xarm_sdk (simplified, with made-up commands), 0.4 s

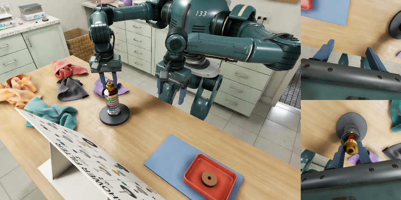R 542 -91 175, -2 1 -100, 70 -72 -2, 32. L 463 149 190, 1 -1 -100, 0 -100 1, 80. Base. Camera 918 413 610, -60 -47 -65, -62 78 1
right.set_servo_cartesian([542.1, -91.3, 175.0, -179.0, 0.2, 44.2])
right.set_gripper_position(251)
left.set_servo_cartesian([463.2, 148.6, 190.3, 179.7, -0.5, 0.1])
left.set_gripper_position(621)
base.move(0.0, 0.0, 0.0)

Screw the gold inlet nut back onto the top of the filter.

right.set_servo_cartesian([544.3, -93.9, 175.1, -179.0, 0.2, 44.2])
right.set_gripper_position(175)
left.set_servo_cartesian([463.2, 148.6, 190.5, 179.7, -0.5, 0.1])
base.move(-0.2, 0.1, 0.0)
